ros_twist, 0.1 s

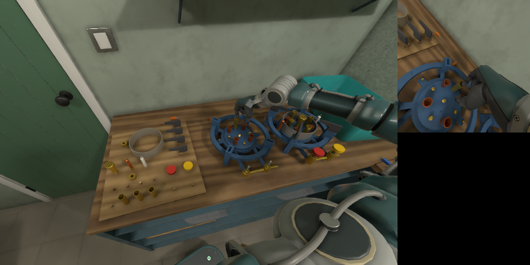R 459 -431 134, 0 0 -100, 100 1 0, 16, tips 15 25 124, 15 68 125, 7 44 74, -10 41 66, -22 39 59. Base. Head -28 48. Camera 121 -43 582, 59 -31 -75, -47 -88 0

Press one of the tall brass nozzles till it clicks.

twist: {linear: {x: -0.001, y: 0.001, z: -0.024}, angular: {x: 0.00, y: 0.00, z: 0.00}}
gripper: {position: 0.016}
thumb: {thumb_x: 0.000, thumb_y: 0.000, thumb_z: 0.000}
index: {index_x: 0.000, index_y: 0.000, index_z: 0.000}
middle: {middle_x: 0.000, middle_y: 0.000, middle_z: 0.000}
ring: {ring_x: 0.000, ring_y: 0.000, ring_z: 0.000}
little: {little_x: 0.000, little_y: 0.000, little_z: 0.000}
cmd_vel: {linear: {x: 0.000, y: 0.000}, angular: {z: 0.00}}
head: {pan: 0.00, tilt: 0.00}
